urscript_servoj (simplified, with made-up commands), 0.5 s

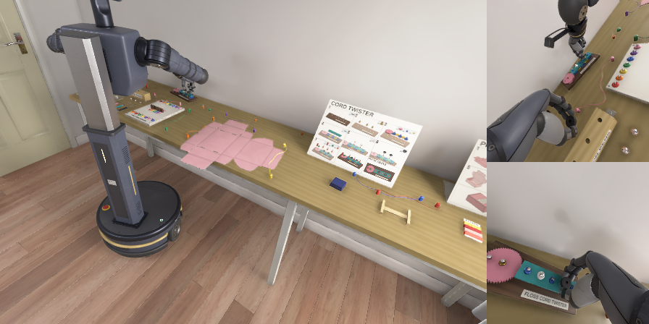R joints 59 21 -75 81 24 -93 98, 615 -128 58, 1 1 -100, 75 -66 0, 15, tips 14 33 124, 24 62 125, 6 63 125, -10 40 59, -21 39 53. L joints 69 57 -82 110 69 -47 10, 520 170 133, 1 0 -100, -70 71 -1, 19, tips 15 -30 125, 24 -63 125, 6 -64 126, -9 -41 62, -21 -39 57. Torso joints 732. Base. Camera -1022 -819 723, 80 12 -59, 20 -98 8
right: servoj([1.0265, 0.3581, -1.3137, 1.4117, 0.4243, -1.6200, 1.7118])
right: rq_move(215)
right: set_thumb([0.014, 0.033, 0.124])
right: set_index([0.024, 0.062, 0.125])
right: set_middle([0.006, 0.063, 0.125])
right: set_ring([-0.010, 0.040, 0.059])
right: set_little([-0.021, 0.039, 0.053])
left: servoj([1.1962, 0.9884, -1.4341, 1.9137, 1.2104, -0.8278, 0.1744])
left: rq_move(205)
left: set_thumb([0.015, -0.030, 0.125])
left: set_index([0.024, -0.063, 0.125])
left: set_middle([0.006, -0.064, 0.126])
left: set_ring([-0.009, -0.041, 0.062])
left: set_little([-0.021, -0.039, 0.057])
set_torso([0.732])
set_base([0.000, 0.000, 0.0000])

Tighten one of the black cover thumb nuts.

right: servoj([1.0255, 0.3066, -1.2955, 1.3435, 0.4227, -1.6926, 1.7903])
right: rq_move(255)
right: set_thumb([0.017, 0.052, 0.117])
right: set_index([0.022, 0.052, 0.122])
right: set_middle([0.006, 0.053, 0.121])
right: set_ring([-0.010, 0.041, 0.057])
right: set_little([-0.021, 0.040, 0.052])
left: servoj([1.1986, 0.9878, -1.4330, 1.9117, 1.2156, -0.8296, 0.1715])
left: rq_move(245)
left: set_thumb([0.015, -0.033, 0.124])
left: set_index([0.023, -0.062, 0.124])
left: set_middle([0.006, -0.062, 0.125])
left: set_ring([-0.010, -0.041, 0.062])
left: set_little([-0.021, -0.039, 0.056])
set_torso([0.731])
set_base([0.000, 0.000, -0.0003])
